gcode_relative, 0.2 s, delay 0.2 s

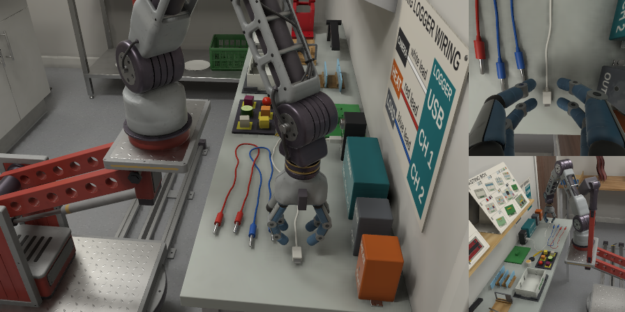R 652 -334 43, 0 5 -100, 100 6 1, 32, tips 18 -24 146, 18 24 146, -18 24 146, -18 -25 146. Base. Camera 624 -989 644, -11 83 -55, 99 12 -2

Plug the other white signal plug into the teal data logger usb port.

G91 G1 X-0.2 Y0.0 Z-11.1 A0.0 B0.0 C0.0 S7.7
M100 (thumb) 0.0 4.6 -1.5
M100 (index) 0.0 -6.9 -2.5
M100 (middle) 0.0 -7.0 -2.5
M100 (ring) 0.0 7.1 -2.5
